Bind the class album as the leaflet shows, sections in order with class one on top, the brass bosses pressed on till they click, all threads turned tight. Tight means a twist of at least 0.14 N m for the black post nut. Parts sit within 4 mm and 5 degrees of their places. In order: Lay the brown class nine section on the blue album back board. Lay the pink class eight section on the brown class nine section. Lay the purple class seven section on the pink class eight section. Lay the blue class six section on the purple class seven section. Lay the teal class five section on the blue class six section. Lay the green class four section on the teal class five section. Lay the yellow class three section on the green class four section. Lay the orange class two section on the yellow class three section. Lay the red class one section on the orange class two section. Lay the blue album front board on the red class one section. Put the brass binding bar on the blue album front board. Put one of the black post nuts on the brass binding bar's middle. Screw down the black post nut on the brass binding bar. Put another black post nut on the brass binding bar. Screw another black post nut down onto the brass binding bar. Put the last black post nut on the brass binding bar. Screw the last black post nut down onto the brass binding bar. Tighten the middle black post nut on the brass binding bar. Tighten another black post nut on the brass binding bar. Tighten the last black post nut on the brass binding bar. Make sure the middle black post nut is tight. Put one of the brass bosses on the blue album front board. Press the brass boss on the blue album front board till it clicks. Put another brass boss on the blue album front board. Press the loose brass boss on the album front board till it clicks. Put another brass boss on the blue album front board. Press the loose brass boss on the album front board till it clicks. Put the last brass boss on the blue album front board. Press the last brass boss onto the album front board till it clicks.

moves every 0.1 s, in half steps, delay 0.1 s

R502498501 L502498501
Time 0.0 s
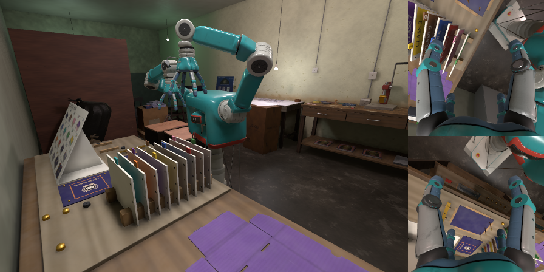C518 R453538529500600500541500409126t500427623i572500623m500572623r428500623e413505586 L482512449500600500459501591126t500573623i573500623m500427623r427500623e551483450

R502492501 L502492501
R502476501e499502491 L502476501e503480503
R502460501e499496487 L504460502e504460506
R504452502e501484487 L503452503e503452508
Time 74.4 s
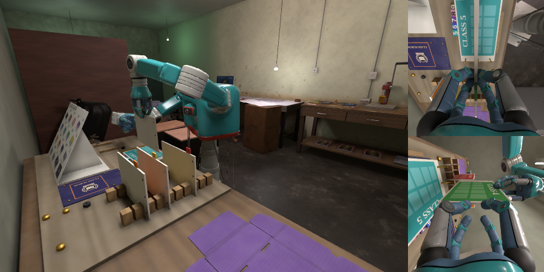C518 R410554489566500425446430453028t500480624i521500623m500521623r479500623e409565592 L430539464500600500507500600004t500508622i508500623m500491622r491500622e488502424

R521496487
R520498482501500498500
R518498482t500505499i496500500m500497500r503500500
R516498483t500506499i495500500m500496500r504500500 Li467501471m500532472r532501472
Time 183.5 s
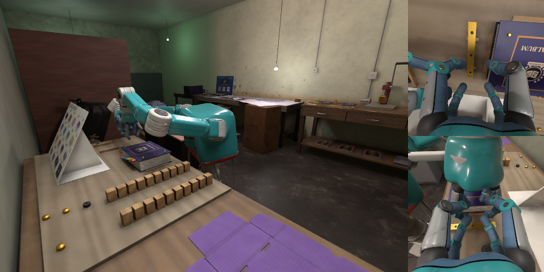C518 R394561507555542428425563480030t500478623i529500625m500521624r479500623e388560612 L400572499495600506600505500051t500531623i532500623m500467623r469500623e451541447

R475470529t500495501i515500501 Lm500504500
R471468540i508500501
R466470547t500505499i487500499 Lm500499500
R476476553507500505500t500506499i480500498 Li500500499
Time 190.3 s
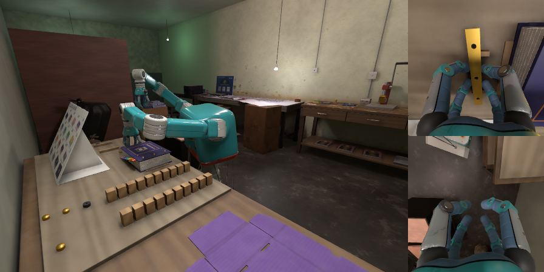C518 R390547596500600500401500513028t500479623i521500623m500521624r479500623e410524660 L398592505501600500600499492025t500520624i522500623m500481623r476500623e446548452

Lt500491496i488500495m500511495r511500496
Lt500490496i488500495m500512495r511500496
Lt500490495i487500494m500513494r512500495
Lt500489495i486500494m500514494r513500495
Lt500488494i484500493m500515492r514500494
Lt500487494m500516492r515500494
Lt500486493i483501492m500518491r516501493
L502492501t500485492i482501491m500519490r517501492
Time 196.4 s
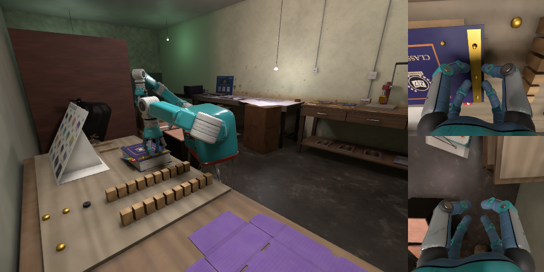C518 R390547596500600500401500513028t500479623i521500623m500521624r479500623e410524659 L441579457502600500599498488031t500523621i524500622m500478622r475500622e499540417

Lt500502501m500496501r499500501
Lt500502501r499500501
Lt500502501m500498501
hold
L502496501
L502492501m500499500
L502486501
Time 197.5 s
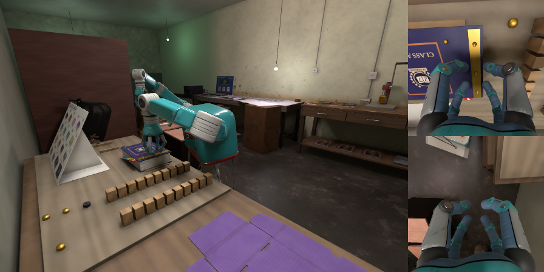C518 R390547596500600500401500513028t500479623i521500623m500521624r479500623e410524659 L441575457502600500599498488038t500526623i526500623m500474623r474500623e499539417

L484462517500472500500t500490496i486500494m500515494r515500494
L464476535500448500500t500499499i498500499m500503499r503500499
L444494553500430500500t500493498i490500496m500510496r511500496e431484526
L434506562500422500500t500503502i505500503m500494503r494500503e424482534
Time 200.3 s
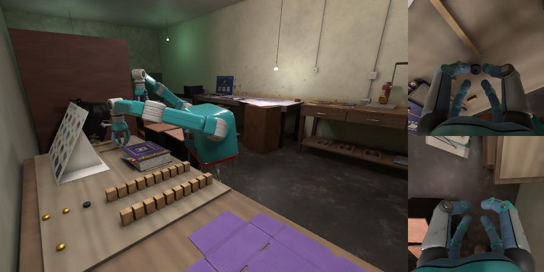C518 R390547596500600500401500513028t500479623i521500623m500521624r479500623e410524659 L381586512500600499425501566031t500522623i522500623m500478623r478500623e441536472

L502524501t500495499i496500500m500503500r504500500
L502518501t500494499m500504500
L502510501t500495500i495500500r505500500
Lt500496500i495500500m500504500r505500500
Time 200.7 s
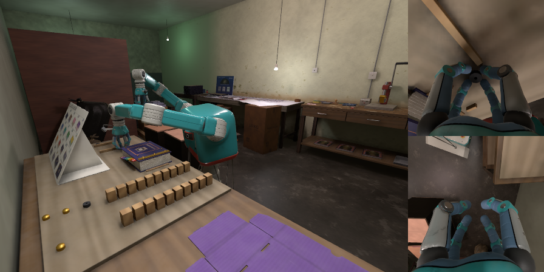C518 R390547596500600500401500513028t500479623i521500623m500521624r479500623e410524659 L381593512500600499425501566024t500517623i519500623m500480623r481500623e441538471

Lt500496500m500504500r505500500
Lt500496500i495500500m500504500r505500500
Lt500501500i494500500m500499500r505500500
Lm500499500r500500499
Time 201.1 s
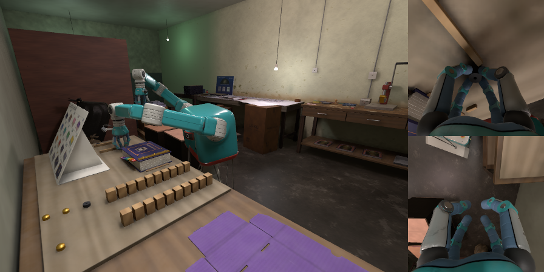C518 R390547596500600500401500513028t500479623i521500623m500521624r479500623e410524659 L381593511500600499425500566019t500515624i517500624m500482624r484500624e441538471

Lt500496498i495500497m500506498r505500497
Lt500492497i489500495m500511496r510500495
Lt500489496i485500492m500515493r515500493
hold
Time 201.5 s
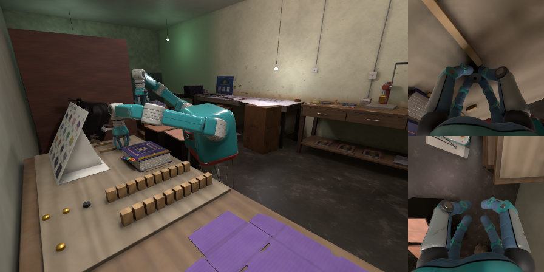C518 R390547596500600500401500513028t500479623i521500623m500521624r479500623e410524659 L381593511500600499425500566017t500514623i516500624m500483623r485500623e441538471

L504496502
L504488502t500491495
L502480501
L502470501
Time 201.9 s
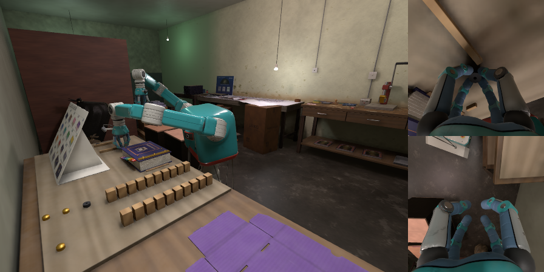C518 R390547596500600500401500513028t500479623i521500623m500521624r479500623e410524659 L381592512500600499425501566016t500513623i516500623m500484623r486500623e441538471

L502458501500494500500
L503444499500486500500
L509424493500470500500
L519412484500454500500
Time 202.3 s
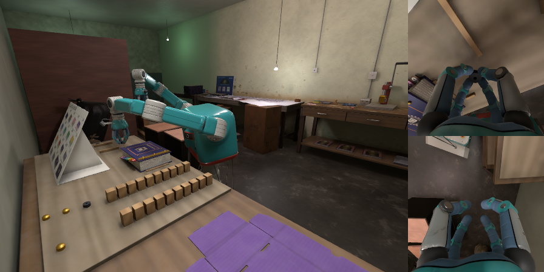C518 R390547596500600500401500513028t500479623i521500623m500521624r479500623e410524659 L382582511500600500420501560016t500513623i516500623m500484623r486500623e442535472

L536432469500436500500e532450470
L550462456498424499500
L558482448498420499500
L560490447500418500500
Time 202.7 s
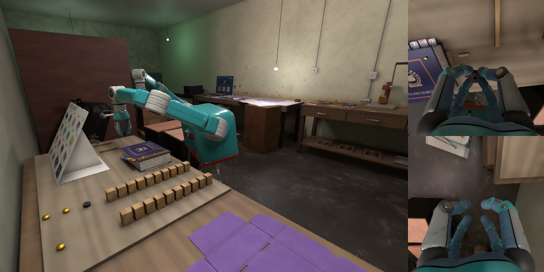C518 R390547596500600500401500513028t500479623i521500623m500521624r479500623e410524659 L390570504500600499401500515016t500513623i516500623m500484623r486500623e448525466

L561492445500416500500
L561494445501416498500
L559494444501416498500
L560494447498418499500i487500494r514500493
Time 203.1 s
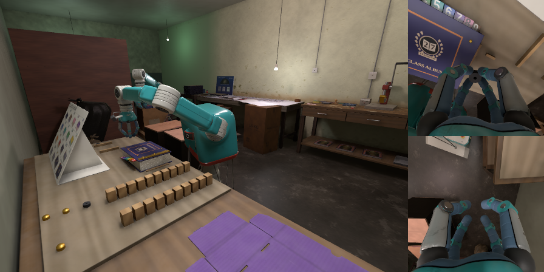C518 R390547596500600500401500513028t500479623i521500623m500521624r479500623e410524659 L402569492500600500411500455016t500513623i516500623m500484623r486500623e460519451

L560494447498418499500e565476457
L560492447500418500500e568478461
L559492446501418498500e567486463
L559494444501418498500e567492463
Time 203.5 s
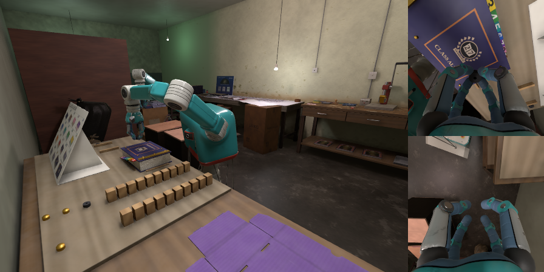C518 R390547596500600500401500513028t500479623i521500623m500521624r479500623e410524659 L413569482500600500446499416016t500513623i516500623m500484623r486500623e474515441

L559494444498416499500e570494466
L561494445498416499500e571498468
L560494447500418500500e570502470
L559494446500418500500
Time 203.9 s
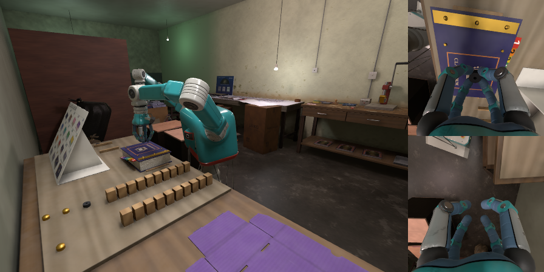C518 R390547596500600500401500513028t500479623i521500623m500521624r479500623e410524659 L428568468500600499513499401016t500513623i516500623m500484623r486500623e489513434

L555494449501422498500
L550496456501430498500
L534506469498448499500
L520516482498468499500
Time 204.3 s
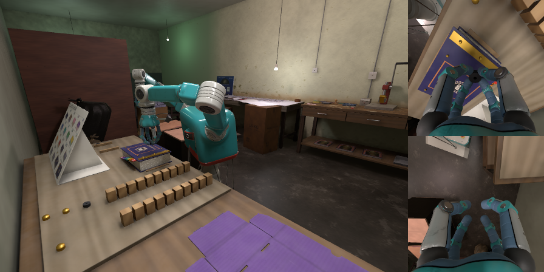C518 R390547596500600500401500513028t500479623i521500623m500521624r479500623e410524659 L439568458500600500563500422016t500513623i516500623m500484623r486500623e503516428

L509512495500484500500
Lt500490495i488499495
hold
hold
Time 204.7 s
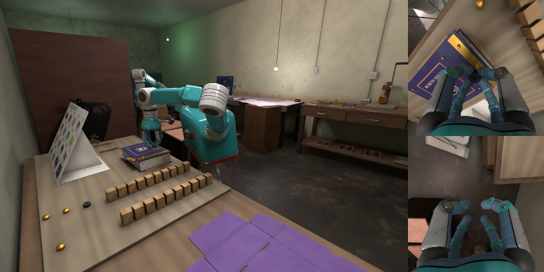C518 R390547596500600500401500513028t500479623i521500623m500521624r479500623e410524659 L440570456500600500570500429016t500513623i516500624m500484623r486500623e506518426

L504510495
L507522492
L506524496
L504520502
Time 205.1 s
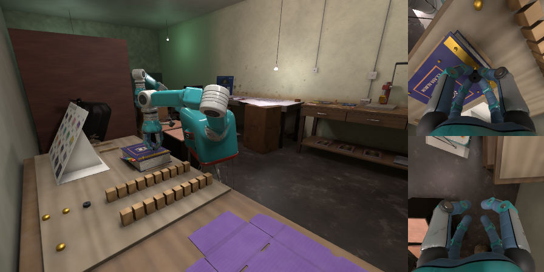C518 R390547596500600500401500513028t500479623i521500623m500521624r479500623e410524659 L441573455500600500570500429016t500513623i516500624m500484623r486500623e507519426

L502514501
L503510499
L502506501
L502506501
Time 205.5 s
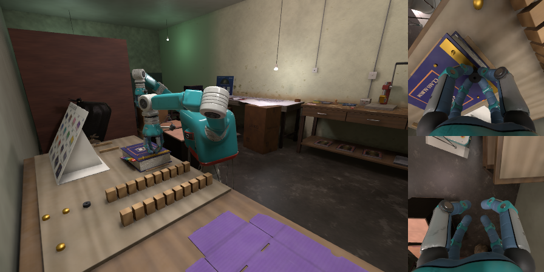C518 R390547596500600500401500513028t500479623i521500623m500521624r479500623e410524659 L441577455500600500570500429016t500513623i516500624m500484623r486500623e507520425

L502506501
L502508501
hold
hold
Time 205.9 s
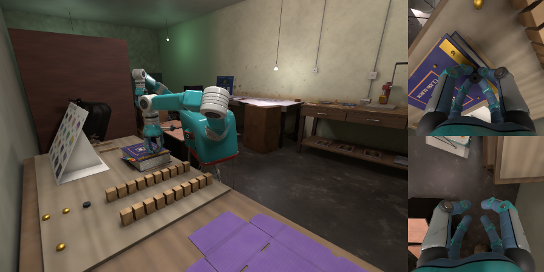C518 R390547596500600500401500513028t500479623i521500623m500521624r479500623e410524659 L441577455500600499570500429016t500514623i516500624m500484623r486500623e507520425

hold
L500502500
L498500499
hold
L501500498i488499494m501513494r513499493
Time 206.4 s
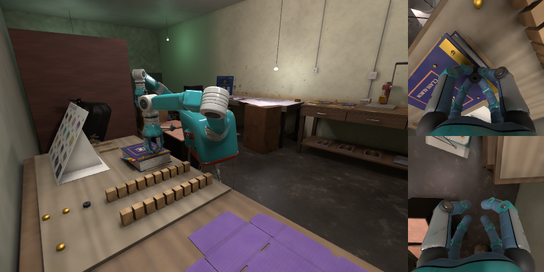C518 R390547596500600500401500513028t500479623i521500623m500521624r479500623e410524659 L441577455500600500570500429016t500514623i516500624m500484623r486500623e507520425

Li488499494m501513494r513499493
L503502499i488499494m501513493r513499493
L504502500t500490494i488499494m502513493r513499493
L506500502i488499494m502513493r513499493
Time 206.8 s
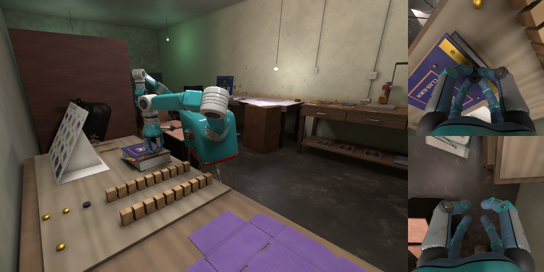C518 R390547596500600500401500513028t500479623i521500623m500521624r479500623e410524659 L441577455500600500570500429016t500513623i516500624m500484623r487500623e507520425

Li488499495m502514494r513499494
L503500503i489499495m502514494r513499493
L500500504i489499495m502514494r513499493
L498500504i488499495m502514494r514499493
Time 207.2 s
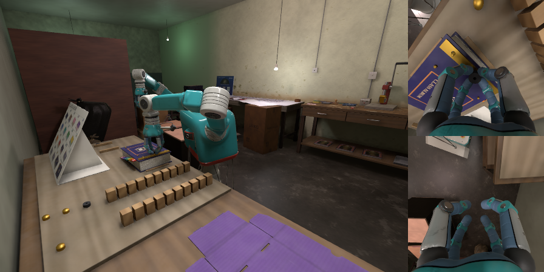C518 R390547596500600500401500513028t500479623i521500623m500521624r479500623e410524659 L442577456500600500570500429016t500513622i516500623m500484623r486500623e507520425

L497500501i488499495m502514494r513499494
L498500499i488499495m502514494r513499494
L499502497i488499495m502514494r513499494
L499502497i488499494m502514493r513499493
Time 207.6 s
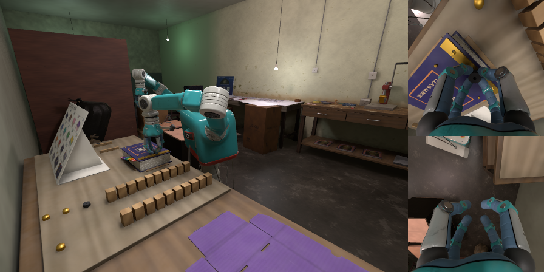C518 R390547596500600500401500513028t500479623i521500623m500521624r479500623e410524659 L441577456500600500570500429016t500513622i516500624m500484623r486500623e507520425

L501500498i488499494m502514493r513499493
L503502499i488499494m502514493r513499493
L503504499i488499495m502514493r512499494
L503506499i488499495m502514493r512499494
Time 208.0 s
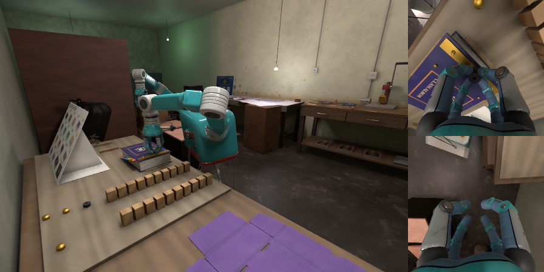C518 R390547596500600500401500513028t500479623i521500623m500521624r479500623e410524659 L441577456500600500570500429016t500513622i516500624m500484623r487500622e507520425

Li488499495m502514493r512499494
Li487499495m502514493r512499494
Li487499494m502514493r512499494
Li487499494m502514493r512499494
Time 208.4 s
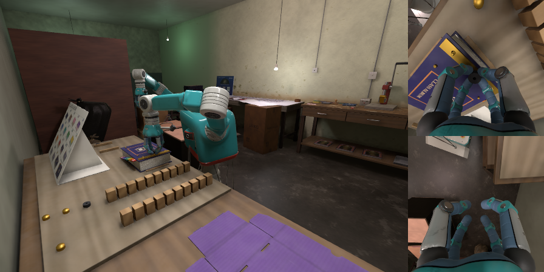C518 R390547596500600500401500513028t500479623i521500623m500521624r479500623e410524659 L441577456500600500570500429016t500513622i516500624m500484623r487500622e507520425

Li487499494m502514493r512499494
Li488499495m503514493r512499494
Li488499495m503514493r512499494
L501496498i488499494m503514493r512499494e500492504
L500486500i487499494m503514493r512499494
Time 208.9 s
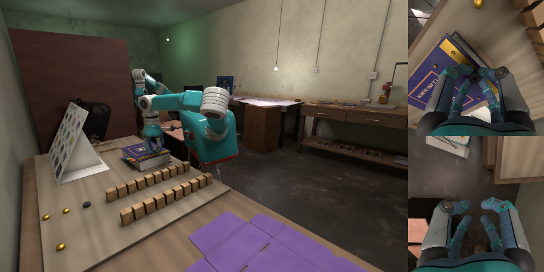C518 R390547596500600500401500513028t500479623i521500623m500521624r479500623e410524659 L441577456500600500570500429016t500513622i516500624m500484623r487500622e507520425

L502476501i487499494m503514493r512499494
L502470501i487499494m503514493r512499494
L502472501i487499494m503514493r512499494
L502476501i487499494m503514493r512499494
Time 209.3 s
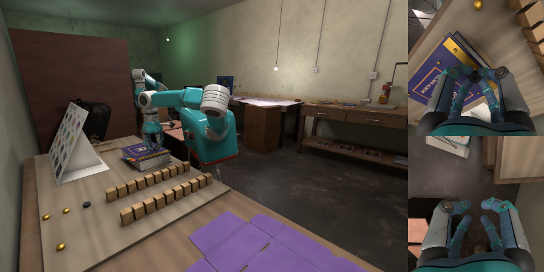C518 R390547596500600500401500513028t500479623i521500623m500521624r479500623e410524659 L441573455500600500570500429016t500513622i516500624m500484623r486500623e507519426

L502484501t501490495i487499494m503514493r512499494
Lt501490495i487499494m503514493r512499494
Lt501490495i487499494m503514493r512499494
Lt501490495i487499494m503514493r512499494
L502500501t501490495i487499494m503514493r512499494
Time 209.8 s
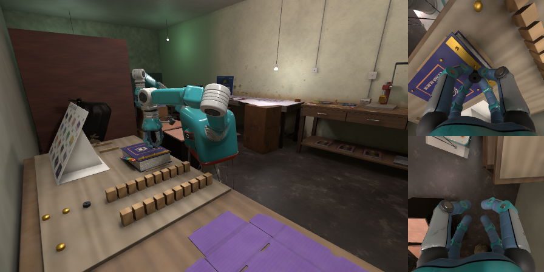C518 R390547596500600500401500513028t500479623i521500623m500521624r479500623e410524659 L441570456500600500570500429016t500513622i516500624m500484623r486500623e507518426

L502510501t501490495i487499494m503514493r512499494
L500518500t501490495i487499494m503514493r512499494
L500522500t501490495i487499494m503514493r512499494
L502520501t501490495i487499494m503514493r512499494
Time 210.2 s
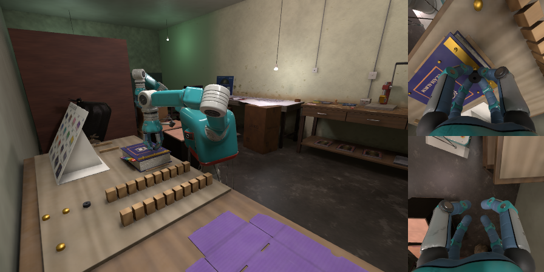C518 R390547596500600500401500513028t500479623i521500623m500521624r479500623e410524659 L441573455500600500570500429016t500513622i516500624m500484623r486500623e507518426

L502514501500498500500t501490495i487499494m503514493r512499494
L502510501t501490495i487499494m503515493r512499494
L502508501t501490495i487499494m503515493r512499494
L502506501t501490495i487499494m503514493r512499494
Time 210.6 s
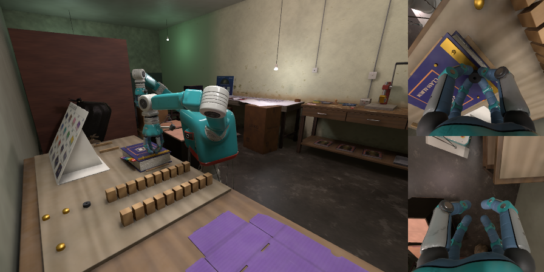C518 R390547596500600500401500513028t500479623i521500623m500521624r479500623e410524659 L441577456500600500571499429016t500513622i516500624m500484623r486500623e507519425

L503506499t501490495i487499494m503514493r512499494
L501506498t501490495i487499494m503514493r512499495
L500506500t501490495i487499494m503514493r511499494
Lt501490495i488499495m503514493r511499495
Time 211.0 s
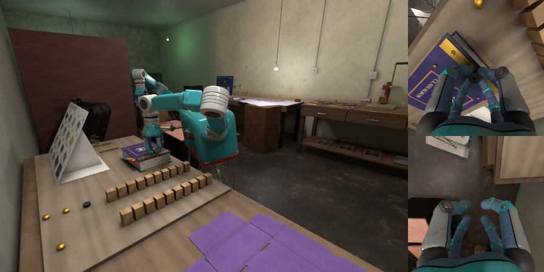C518 R390547596500600500401500513028t500479623i521500623m500521624r479500623e410524659 L441577456500600499571500429016t500513622i516500624m500484623r486500623e507520425

Lt501490495i488499495m503514493r511499495
Lt501490495i488499494m503514493r511499495
Lt501490495i487499494m503514493r511499495
L501504498t501490495i487499494m503514493r511499495
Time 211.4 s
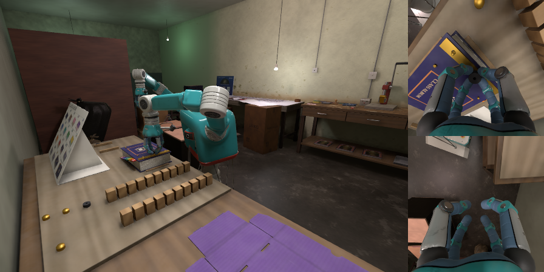C518 R390547596500600500401500513028t500479623i521500623m500521624r479500623e410524660 L441577456500600499571500429016t500514622i516500623m500484622r486500622e507520425

L498502499t501490495i488499495m503514493r511499495
L499500497t501490495i489499495m504514493r511499495
L500502496t501490495i489499495m504514493r511499495
L502502494t501490495i488499495m504514493r511499495
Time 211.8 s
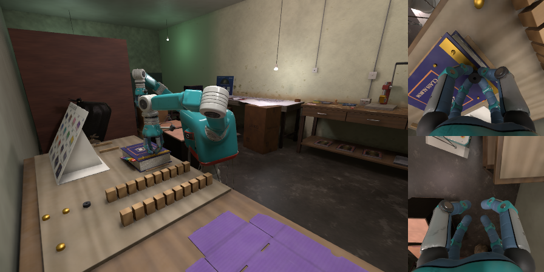C518 R390547596500600500401500513028t500479623i521500623m500521624r479500623e410524660 L441577455500600500571500429016t500514622i516500624m500484623r486500623e507520425

L505502498t501490495i487499494m504514493r511499495
L506502500t501490495i486499494m504514493r511499495
Lt501490495i486499494m504514493r511499495
L507502503t501490495i487499494m504514493r512499494
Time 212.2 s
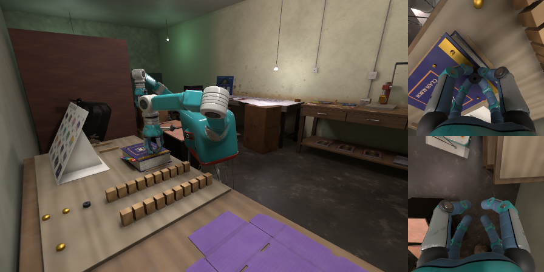C518 R390547596500600500401500513028t500479623i521500623m500521624r479500623e410524659 L441577455500600500571500429016t500513622i516500624m500484623r486500623e507520425

L504502506t501490495i488499494m504515493r512499494
L502502505t501490495i487499494m504515493r512499494
L500500504t501490495i488499494m504514493r512499494
L499500502t501490495i488499494m504514493r512499494
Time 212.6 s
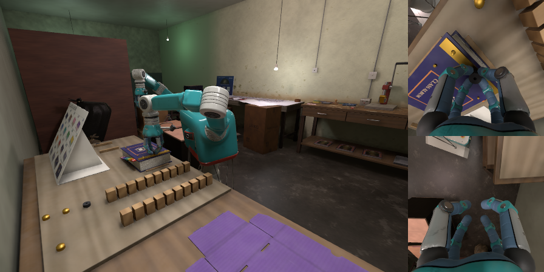C518 R390547596500600500401500513028t500479623i521500623m500521624r479500623e410524659 L441577456500600499571500429016t500513622i515500623m500484623r486500623e507520425

L497502501t501490495i488499494m504514493r512499494
L498500499t501490495i488499494m504514493r512499494
L501498498t501490495i488499495m504515493r512499495
L504496500t501490495i489499495m504515493r512499495
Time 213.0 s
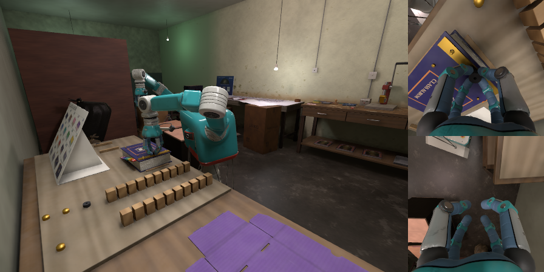C518 R390547596500600500401500513028t500479623i521500623m500521624r479500623e410524659 L441578455500600500571499429016t500514623i516500624m500484623r486500623e506520425

Li488499494m504515492r512499494
L506498502t501491495i488499494m504513493r511498494
L506500502t501490495i487499494m504515493r513498493
Li488499494m504515493r513498493
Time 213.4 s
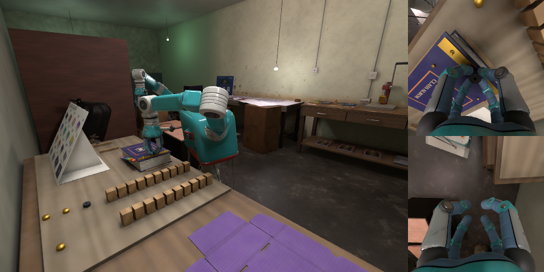C518 R390547596500600500401500513028t500479623i521500623m500521624r479500623e410524659 L441578455500600499571500429016t500513622i515500623m500484623r485500623e506520425

Li488499494m504515493r513498493
Li488499494m504515492r513498493
Li488499494m504515492r513498493
Li488499495m504515493r513498493
Li489499495m504515493r514498493
L504500500500508500500t501489494i486499494m504518491r516498492
L504500500500546500500t501485491i481499490m504523486r522498487
L504500502500588500500t501484491i480498489m504524486r523498486e499504497
L504500502500606500500t501484491i480498489m504524486r523498486
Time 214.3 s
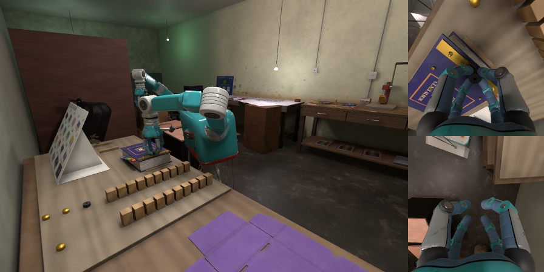C518 R390547596500600500401500513028t500479623i521500623m500521624r479500623e410524659 L441578455500600500560500420016t500513622i515500623m500484623r486500623e507520424

L506498502500612500500t501484491i480498489m504524486r523498486
L506498500500612500500t501484490i481498489m504523486r523498486
L506500500498614499500t501484490i481498489m504523486r523498486e499506497
L506498500498612499500t501484490i481498489m504523486r523498485
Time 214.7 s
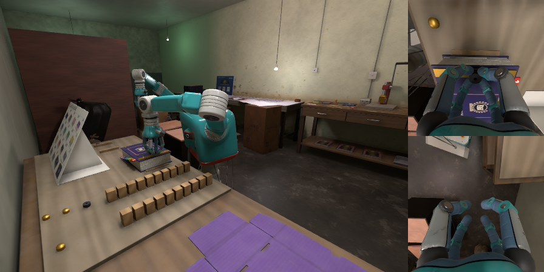C518 R389547596500600500401500513028t500479623i521500623m500521624r479500623e410523660 L441578455500600500485500401015t500513622i515500623m500484623r486500623e506522423

L506498500500612500500i481498490m504523486r523498486
L507500499500614500500i481498490m504523486r523498486
L507498499500614500500i481498490m504523486r523498486e501506498
L507498499498612499500i481498490m504523486r524498485
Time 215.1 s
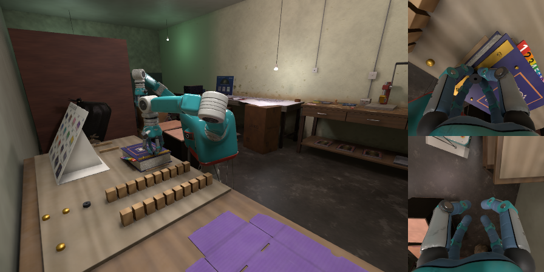C518 R390547596500600500401500513028t500479623i521500623m500521624r479500623e410524660 L441578456499600500417499444015t500513622i515500623m500484622r486500623e506524423

L507498499498612499500i481498490m503523486r524498485
L508498497501614498500i481498490m503523486r523498485
L506498496501614498500i481498490m503522487r523498486e502506496
L506498496500612500500i481498490m503522487r523498486
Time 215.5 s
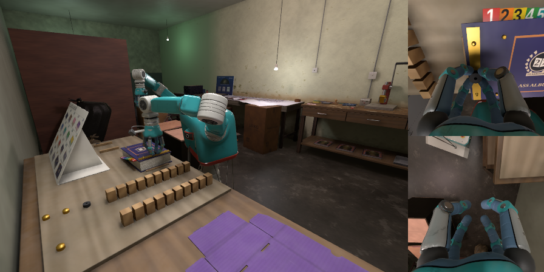C518 R390547596500600500401500513028t500479623i521500623m500521624r479500623e410524659 L441578456500600500402500522015t500514623i515500623m500485622r486500623e505525422

L506498496500612500500i481498490m503522487r523498486
L506498496498612499500i481498490m503522487r523498486
L504498495498612499500t501483490i481498490m503522487r523498486e501502498
L504498495500612500500i481499490m504522487r523498486
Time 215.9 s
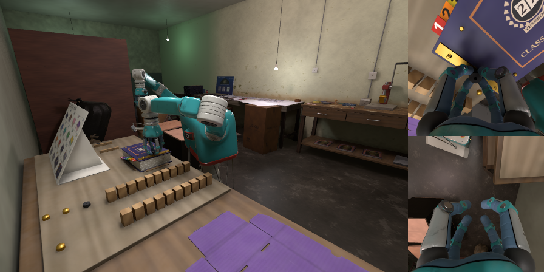C518 R390547596500600500401500513028t500479623i521500623m500521624r479500623e410524659 L441578456500600500450500587015t500514623i515500624m500485622r486500623e505527421

L504498495500612500500i481499489m504522487r523498486
L504498495500612500500i480499489m504522487r522498486
L503498497500612500500i480499489m504522487r522498486e499506497
L502498496498612499500t501483490i480499489m504522487r522498486
